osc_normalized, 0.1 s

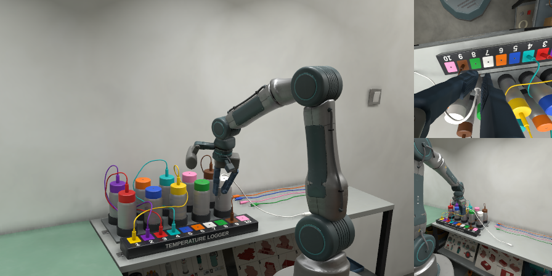R 482 -19 174, 19 -6 -98, 62 78 7, 11. Base. Camera -544 979 691, 72 -66 -22, -67 -74 3

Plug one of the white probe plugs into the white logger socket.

[0.019, 0.034, -0.113, -0.047, -0.057, 0.068, 1.00, 0.000, 0.000, 0.000]
